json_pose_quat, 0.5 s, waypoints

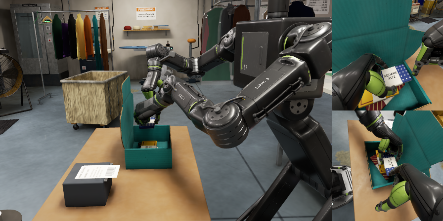R 363 -260 170, -36 3 -93, 74 62 -26, 62, tips 15 -6 124, 15 100 125, 6 44 74, -10 40 66, -22 39 60. L 437 -170 125, -10 -53 -84, -98 20 0, 35, tips 16 -13 124, 15 -81 126, 6 -45 63, -10 -42 56, -22 -42 51. Base. Camera 576 826 458, -20 -94 -28, -98 22 -2
{"right": {"position": [0.363, -0.260, 0.170], "rotation": [0.172, -0.430, -0.884, 0.065], "gripper": 0.062, "thumb": [0.015, -0.006, 0.124], "index": [0.015, 0.100, 0.125], "middle": [0.006, 0.044, 0.074], "ring": [-0.010, 0.040, 0.066], "little": [-0.022, 0.039, 0.060]}, "left": {"position": [0.437, -0.170, 0.125], "rotation": [0.215, 0.606, -0.745, 0.178], "gripper": 0.035, "thumb": [0.016, -0.013, 0.124], "index": [0.015, -0.081, 0.126], "middle": [0.006, -0.045, 0.063], "ring": [-0.010, -0.042, 0.056], "little": [-0.022, -0.042, 0.051]}, "base": [0.000, 0.000, 0.000]}

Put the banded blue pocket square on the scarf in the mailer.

{"right": {"thumb": [0.015, -0.006, 0.125], "index": [0.015, 0.099, 0.125], "little": [-0.022, 0.040, 0.059]}, "left": {"position": [0.433, -0.156, 0.104], "rotation": [0.216, 0.606, -0.744, 0.179], "gripper": 0.019, "thumb": [0.016, -0.031, 0.122], "index": [0.016, -0.063, 0.123], "middle": [0.006, -0.044, 0.063], "ring": [-0.011, -0.042, 0.056]}}
